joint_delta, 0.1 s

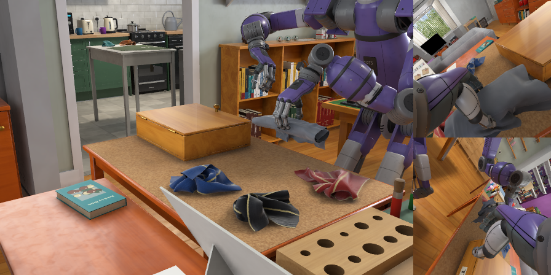R joints 53 82 -40 130 96 -49 -58, 382 -209 967, 34 0 -94, 0 100 0, 47, tips 15 16 125, 21 78 126, 4 78 125, -13 79 121. L joints 52 15 -42 116 6 -98 44, 481 35 901, 0 -1 -100, -100 3 0, 60, tips 17 2 124, 21 -74 125, 4 -72 126, -13 -70 122. Torso joints 454. Base. Camera 1370 905 1239, -53 -79 -30, -83 56 -1

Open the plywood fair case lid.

R500500500500500500500499t500500500i500500499r500500500 L502498501500502496499485t499476500i500512497m500508498r500503499 B500500500
